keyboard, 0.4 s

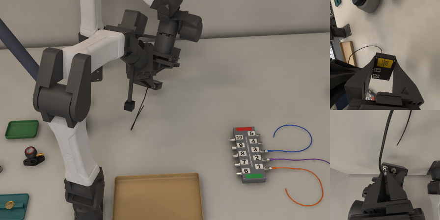R -77 816 917, 27 82 50, -96 23 14, 7. L -106 838 976, -27 81 -52, 25 58 78, 49. Camera 931, -3 71 71, 100 4 0

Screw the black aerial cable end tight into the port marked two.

R> d5 r3 s2 i12 e28 j37 x2 L> a1 f1 s3 k2 q3 l4 x10
